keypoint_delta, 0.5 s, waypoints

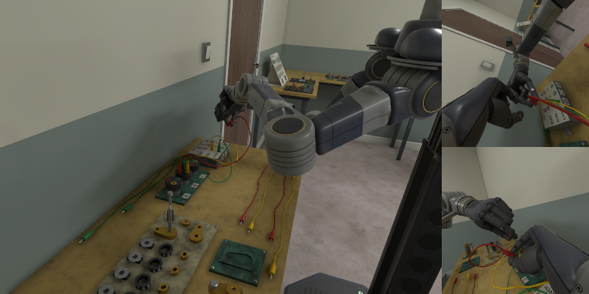R 47 338 996, 5 45 -89, -84 -46 -28, 1, tips 15 35 124, 17 55 126, 7 45 63, -10 43 56, -22 42 51. L 34 301 976, -47 80 37, -17 33 -93, 8, tips 15 -31 125, 15 -64 126, 7 -43 74, -10 -40 66, -22 -39 60. Base. Camera 1333, 2 40 91, 100 -6 0

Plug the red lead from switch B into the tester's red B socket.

R500500500496499499504503502t502513496i502488496m500499501r500500500l501500501 L539522505489492502487496493t500500500i500500500m500500500r500500500l500500500 B500500500
